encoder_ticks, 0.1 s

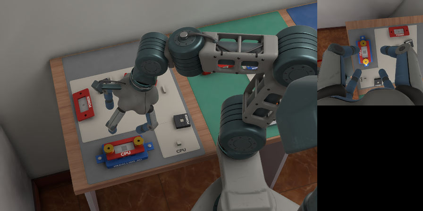R joints 52 -79 -23 127 1 59 117, 426 2 1013, 27 14 -95, 2 -99 -13, 79, tips 0 -49 157, 49 0 157, 0 49 157, -49 0 157. Torso joints 527. Camera -20 461 1941, 35 -47 -81, -82 -58 -1
2642,1144,1784,3490,2054,2716,3375,79,0,-49,157,49,0,157,0,49,157,-49,0,157,527

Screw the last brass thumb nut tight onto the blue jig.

2643,1144,1783,3489,2053,2715,3369,80,0,-49,157,49,0,157,0,50,157,-49,0,157,527
